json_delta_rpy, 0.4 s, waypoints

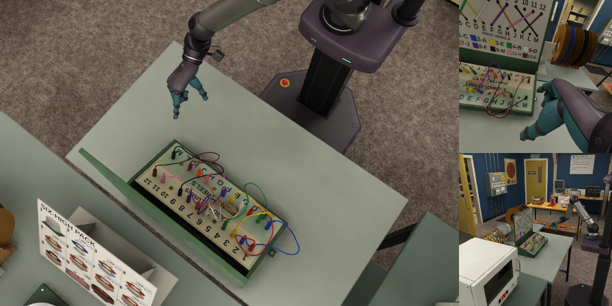R 550 -209 1033, 23 38 -90, 95 -27 13, 65, tips 15 -8 124, 15 100 125, 7 44 74, -10 41 66, -21 39 59. Base. Camera 910 214 2192, -25 -20 -95, -60 80 -1

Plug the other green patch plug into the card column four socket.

{"arm": {"position": {"x": -2.2, "y": -0.8, "z": -6.3}, "rotation": {"roll": -0.1, "pitch": 0.1, "yaw": 0.0}, "thumb": {"thumb_x": 0.0, "thumb_y": -0.2, "thumb_z": -0.1}, "index": {"index_x": -0.5, "index_y": 1.5, "index_z": -0.6}, "middle": {"middle_x": -0.1, "middle_y": -0.2, "middle_z": -0.5}, "ring": {"ring_x": -0.1, "ring_y": 0.1, "ring_z": 0.2}, "little": {"little_x": -0.3, "little_y": 0.1, "little_z": -0.1}}, "base": {"forward": 0.0, "left": 0.1, "turn_left": 0.0}}
